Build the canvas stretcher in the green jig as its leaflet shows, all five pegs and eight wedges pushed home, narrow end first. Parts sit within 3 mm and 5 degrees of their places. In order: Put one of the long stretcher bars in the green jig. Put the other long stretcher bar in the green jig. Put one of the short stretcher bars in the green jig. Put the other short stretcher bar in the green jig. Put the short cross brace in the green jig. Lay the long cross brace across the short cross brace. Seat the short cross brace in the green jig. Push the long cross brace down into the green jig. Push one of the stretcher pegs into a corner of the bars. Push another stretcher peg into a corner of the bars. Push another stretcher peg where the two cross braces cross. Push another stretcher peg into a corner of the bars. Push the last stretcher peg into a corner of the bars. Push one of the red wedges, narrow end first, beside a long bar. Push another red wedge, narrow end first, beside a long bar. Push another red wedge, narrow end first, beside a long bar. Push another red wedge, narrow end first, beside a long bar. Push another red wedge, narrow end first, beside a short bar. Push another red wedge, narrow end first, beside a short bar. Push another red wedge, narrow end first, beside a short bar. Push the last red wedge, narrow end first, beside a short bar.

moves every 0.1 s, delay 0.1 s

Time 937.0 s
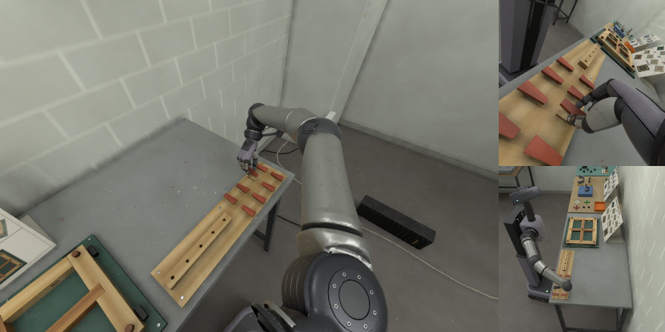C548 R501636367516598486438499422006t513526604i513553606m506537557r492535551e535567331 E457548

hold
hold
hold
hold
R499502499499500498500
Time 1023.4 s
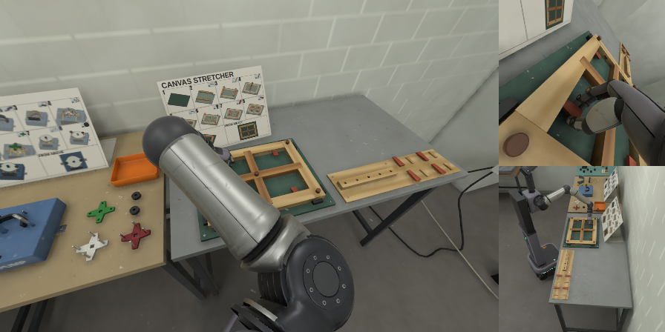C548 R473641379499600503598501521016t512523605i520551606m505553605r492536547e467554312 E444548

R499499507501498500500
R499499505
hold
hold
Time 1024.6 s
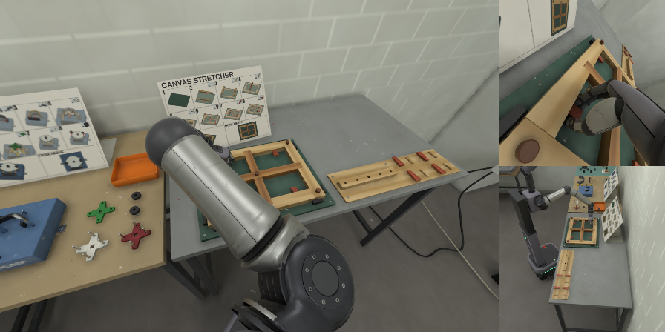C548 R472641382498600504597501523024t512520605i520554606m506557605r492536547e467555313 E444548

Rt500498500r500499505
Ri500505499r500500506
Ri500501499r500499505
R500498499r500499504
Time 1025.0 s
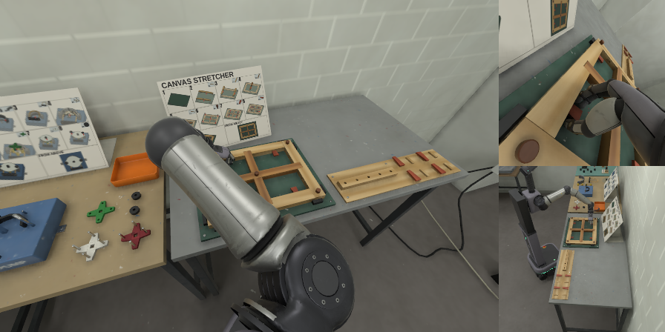C548 R472641382498600504597501523031t512517605i520561606m506561606r492535552e467555313 E444548

R500494498
R501488497
R501478497
R501471497
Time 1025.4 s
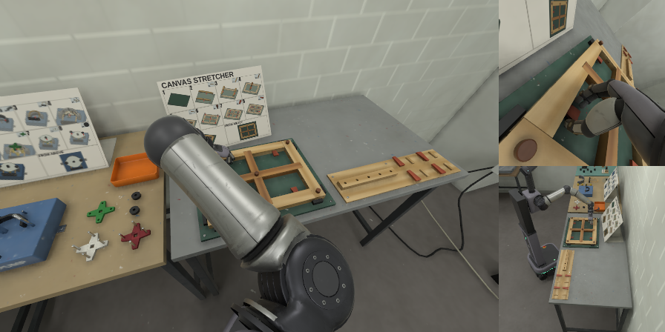C548 R472640381498600505597501523031t512517605i520561605m506561606r492534555e467554313 E444548

R501469498e506479495
R500472498
R500481498
R500489499
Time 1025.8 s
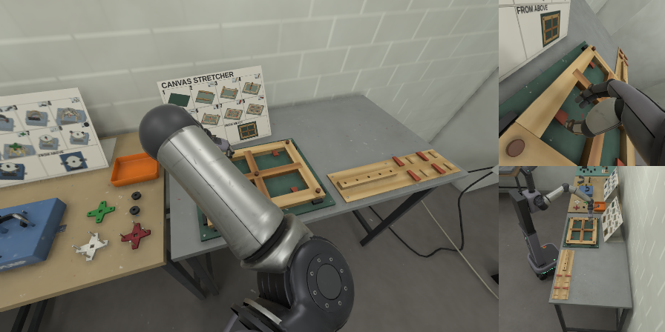C548 R473630381498600505597501523031t512517605i520561605m506561606r492534555e469547311 E444548

hold
R500497499
hold
hold
B500499499
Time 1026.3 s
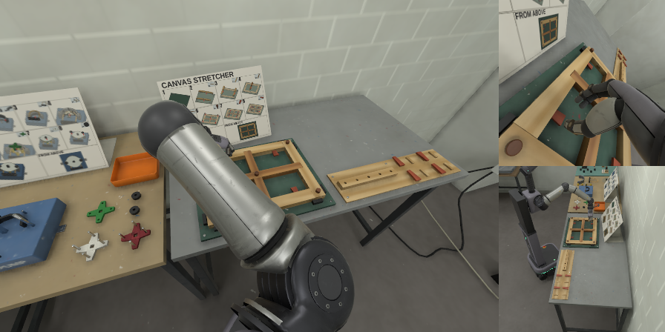C548 R473629381498600504597501523031t512517605i520561605m506561606r492534555e469546310 E444548

B500496492
B500489480
B499480466
B498473453
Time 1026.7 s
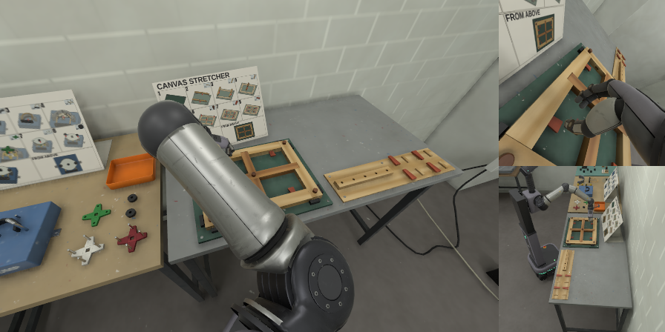C548 R473629382499600505597500523031t512517605i520561605m506561606r492534555e472546313 E444548

B498467442
B498463434
B497460429
B496459428
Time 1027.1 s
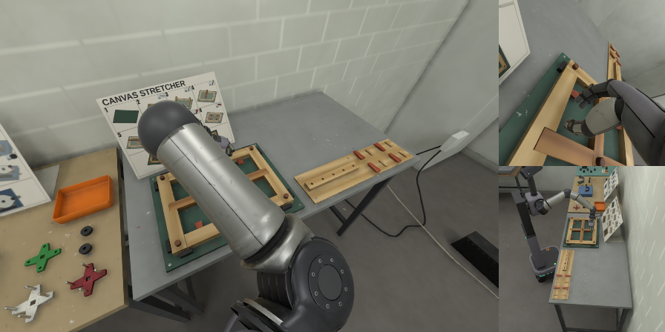C548 R473629381498600504597500523031t512517605i520561605m506561606r492534555e473546313 E444548

B497460430
B497463434
B498468442
B498473452
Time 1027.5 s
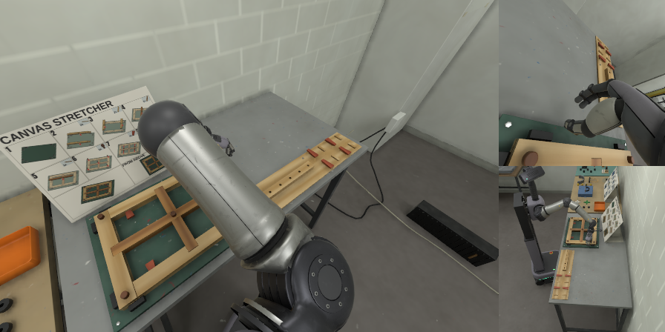C548 R472629381498600504597501523031t512517605i520561605m506561606r492534555e471546312 E444548

B499480465
B499488479
hold
hold
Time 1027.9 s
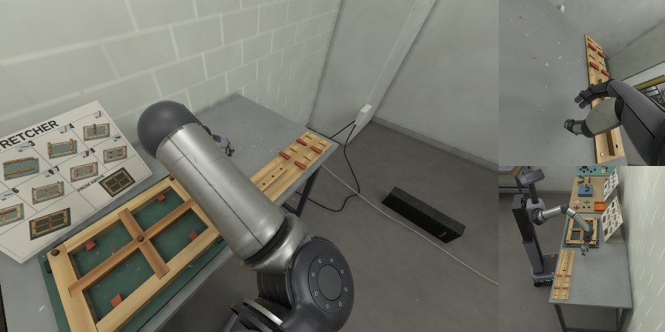C548 R472629380498600504597501523031t512517605i520561605m506561606r492534555e468546309 E444548

hold
hold
hold
hold
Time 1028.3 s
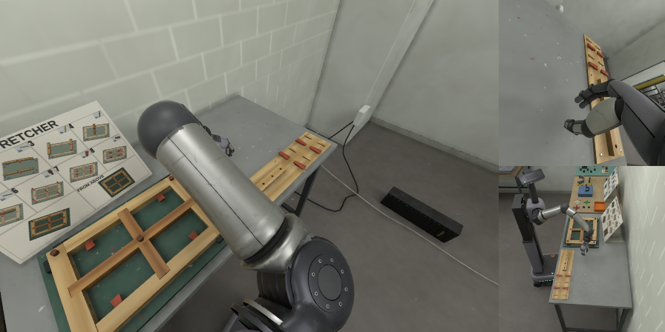C548 R473629381498600504597501523031t512517605i520561605m506561606r492534555e469546310 E444548

hold
R505499498500499500500
R513499498500497500500
R528499499500494500500
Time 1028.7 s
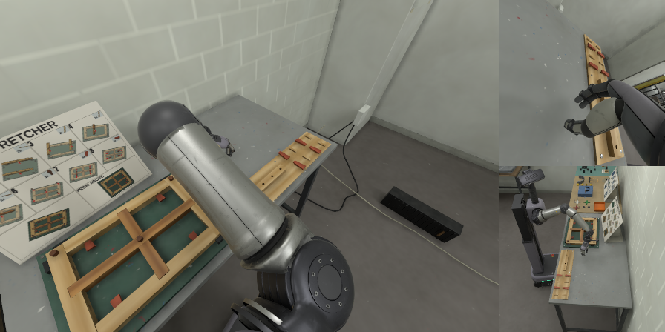C548 R473629381498600504597501523031t512517605i520561605m506561606r492534555e469546310 E444548

R543499498499491500500
R559498497499488499500
R571498497499486499500
R577499497499484499500
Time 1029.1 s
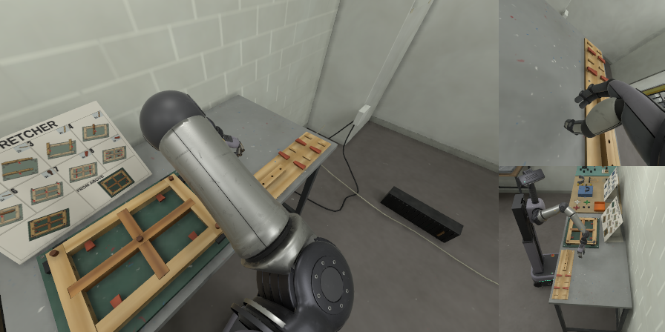C548 R487629381498600503594500533031t512517605i520561605m506561606r492534555e474539310 E444548

R580499496499483499500
R581499496499483499500
R581499496499483499500
R581499496499483499500
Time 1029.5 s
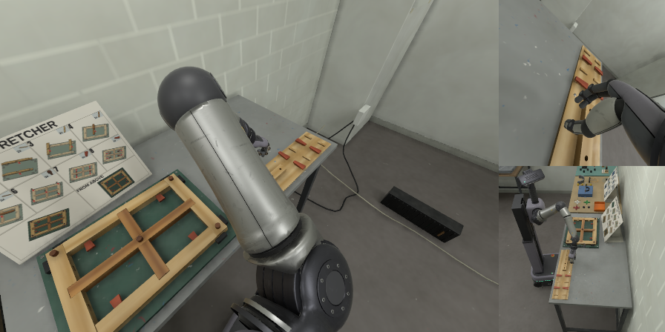C548 R512629381499600502587500550031t512517605i520561605m506561606r492534555e484533314 E444548

R580499496499483499500
R576500496499484499500
R569501496499485499500
R555504496500488499500
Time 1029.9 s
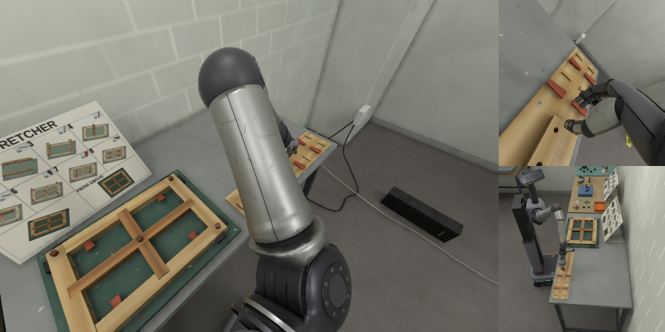C548 R537629380499600500576501565031t512517605i520561605m506561606r492534555e498530319 E444548

R540507497500492499500
R523512498500495499500
R511514499
R504511499
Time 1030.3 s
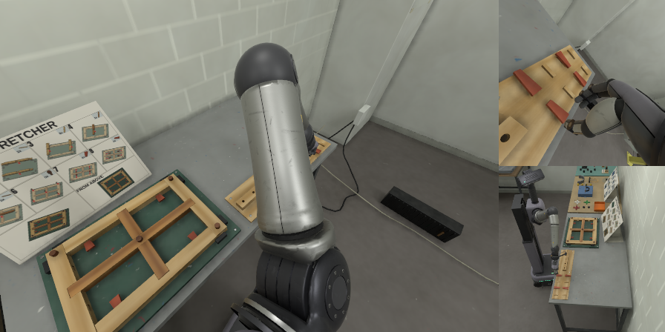C548 R550632380500600500570500572031t512517605i520561605m506561606r492534555e505532322 E444548

R501506499
R500502499
hold
hold
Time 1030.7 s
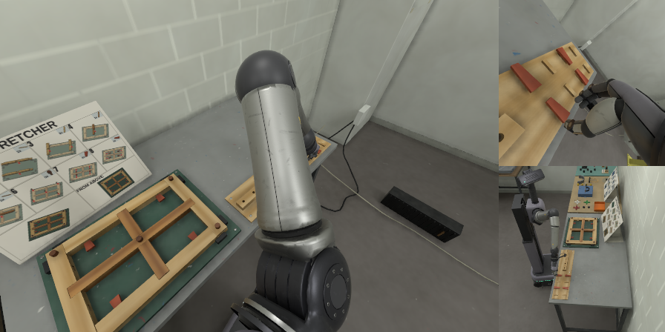C548 R550634379500600500569500572031t512517605i520561605m506561606r492534555e504534323 E444548

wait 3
R499500499
hold
hold
R499499500
hold
hold
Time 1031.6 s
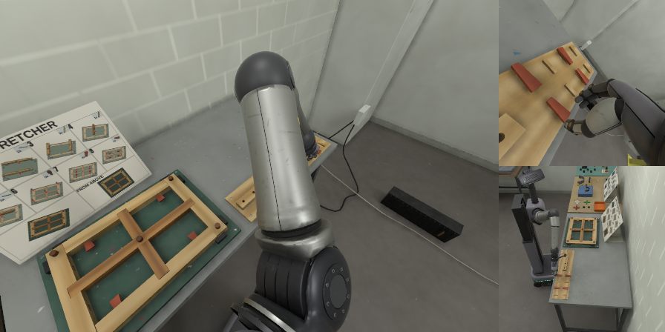C548 R550634379500600500569500572031t512517605i520561605m506561606r492534555e504534323 E444548

hold
R500508499
R500517499
R500523500
R500522500
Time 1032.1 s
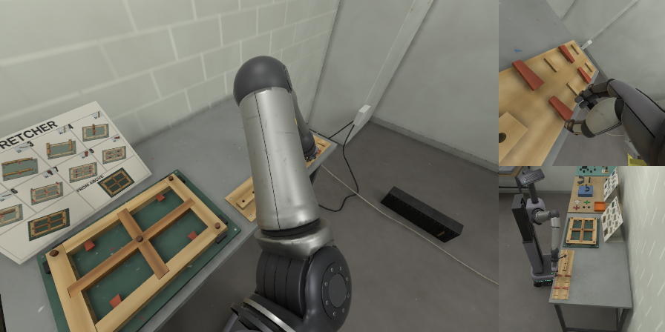C548 R550637380500600500569500572031t512517605i520561605m506561606r492534555e503536325 E444548

R500516499
hold
hold
hold
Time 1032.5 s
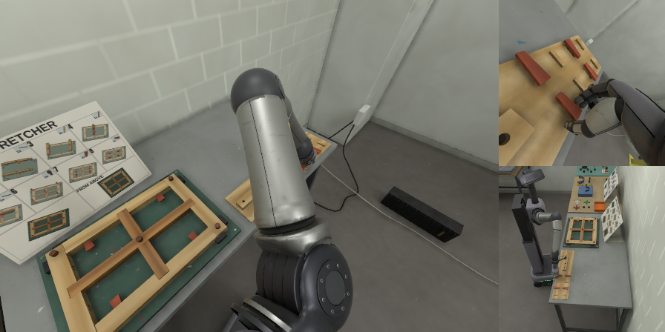C548 R551642380500600500569500572031t512517605i520561605m506561606r492534555e502541327 E444548

hold
Rt500505500i500496500m500495500
Rt500506500m500494500
Ri500496500
Rt500505500i500496500m500494500
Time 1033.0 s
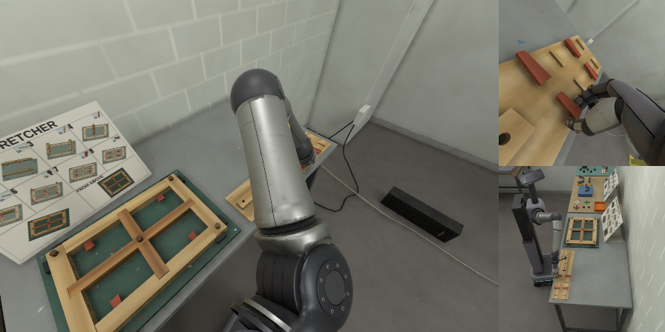C548 R550642380500600500569500572021t512522605i520557605m506556606r492534555e502542327 E444548

Rt500504500i500496500m500494500
Rt500500499i500496500m500499499
Rt500499500i500496500
Ri500495500
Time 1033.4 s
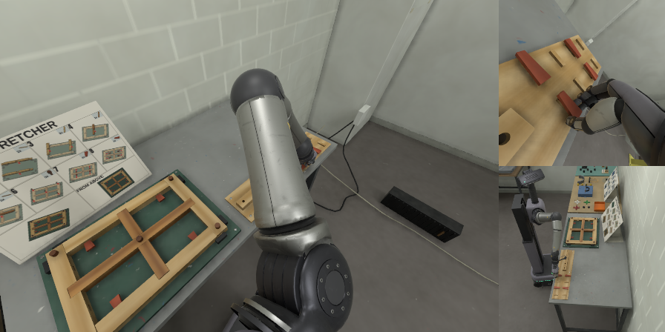C548 R550642380500600500569500572019t512522605i520553605m506554605r492534555e502542327 E444548

Rt500501500i500499500
Rt501507498i500499499m499497499
Rt501512497i499498499m499495499r500500498
Rt501510498
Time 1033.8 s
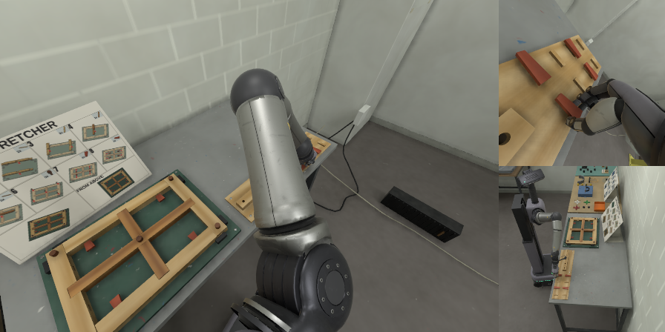C548 R550642380500600500569500572017t513524604i520552605m505554605r492534555e502542327 E444548

Rr500500497
R499498499t500507498i500496499m500495498
R499494499r500500498
R499488499r500500498
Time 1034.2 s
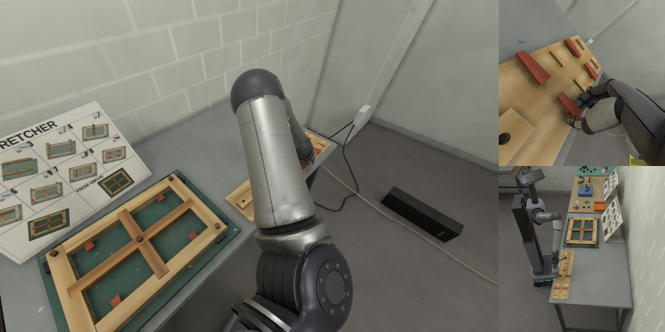C548 R550642380500600500569500572016t513524604i520552605m505553605r492534552e502541327 E444548

R500478499
R500470499t500508498r500500498
R500466499
R500469499r500500498
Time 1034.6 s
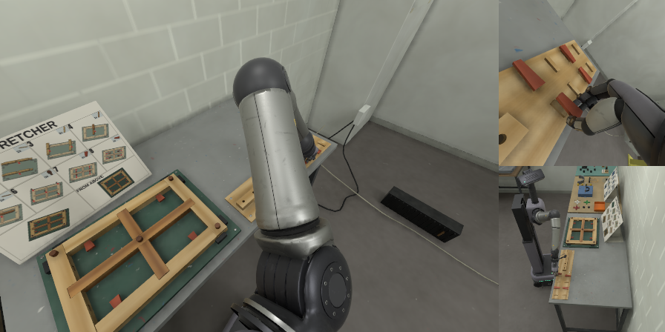C548 R550636380500600500569500572016t513524604i520552605m505553605r492534550e503537325 E444548

R500478499
R500488499
Rr500501499
hold
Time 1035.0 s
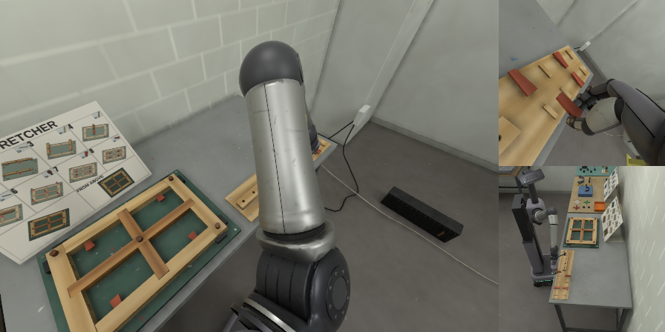C548 R550629380500600500569500572016t513524604i520552605m505553605r492534548e506530321 E444548

hold
hold
R493499497499499500500r499501499
R485499494498498500500
R469499489496496501500
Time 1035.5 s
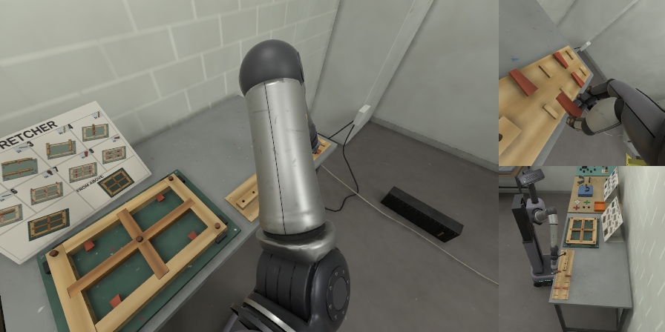C548 R549629379500600500569500572016t513524604i520552605m505553605r491535547e506530321 E444548

R454499483494494501500
R438499477492491501500e480485481
R427499472490489500500e477484477
R422499468490487499500e474485474
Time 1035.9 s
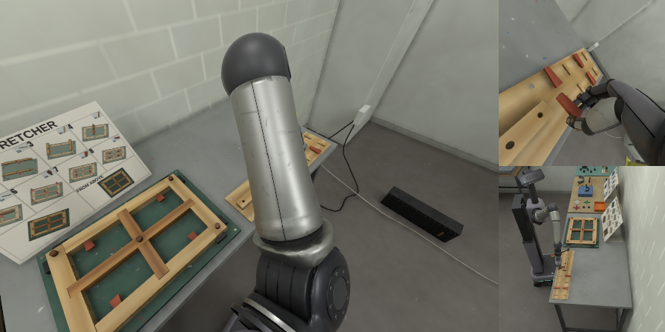C548 R535629374499600493564506577016t513524604i520552605m505553605r491536547e501527317 E444548

R420499466490485498500e471488472
R419500464491484498500
R418500463491483497500
R419500462492482496500
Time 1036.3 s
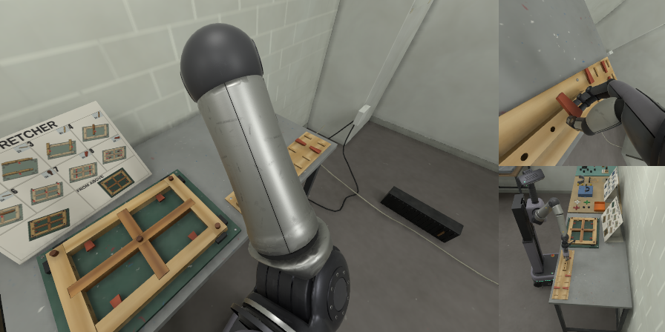C548 R510629364503598483551513585016t513524604i520552605m505553605r491536547e491523308 E444548

R419500461494482495500
R420500459495481494500
R420500458496480493500t499508498e472501466
R421500457497479493500e474503467
